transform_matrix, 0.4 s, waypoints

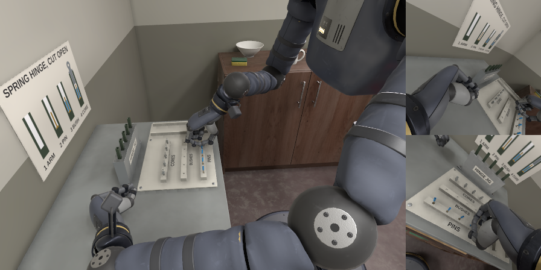R 415 -68 16, 0 0 -100, 100 -3 0, 0, tips 17 39 103, 20 51 105, 7 44 72, -10 40 64, -21 39 58. L 591 139 68, -37 -86 -34, -92 40 0, 0, tips 14 -39 123, 22 -48 125, 4 -49 125, -12 -51 122, -28 -53 110. Base. Camera 436 547 499, -4 -81 -58, -100 7 -3
right matrix: 0.027 1.000 0.004 0.415 1.000 -0.027 0.004 -0.068 0.004 0.004 -1.000 0.016; gripper: 0.000; thumb: 0.017 0.039 0.103; index: 0.020 0.051 0.105; middle: 0.007 0.044 0.072; ring: -0.010 0.040 0.064; little: -0.021 0.039 0.058
left matrix: -0.137 -0.918 -0.372 0.591 -0.315 0.397 -0.862 0.139 0.939 -0.001 -0.343 0.068; gripper: 0.000; thumb: 0.014 -0.039 0.123; index: 0.022 -0.048 0.125; middle: 0.004 -0.049 0.125; ring: -0.012 -0.051 0.122; little: -0.028 -0.053 0.110
base: 0.000 0.000 0.000

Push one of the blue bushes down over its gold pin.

right matrix: 0.027 1.000 -0.001 0.415 1.000 -0.027 -0.001 -0.068 -0.001 -0.001 -1.000 0.014; thumb: 0.017 0.036 0.106; index: 0.019 0.054 0.108; little: -0.021 0.039 0.059
left matrix: -0.136 -0.918 -0.373 0.592 -0.315 0.397 -0.862 0.139 0.939 0.000 -0.343 0.067; thumb: 0.014 -0.042 0.123; index: 0.022 -0.051 0.125; middle: 0.004 -0.049 0.124; little: -0.027 -0.054 0.110
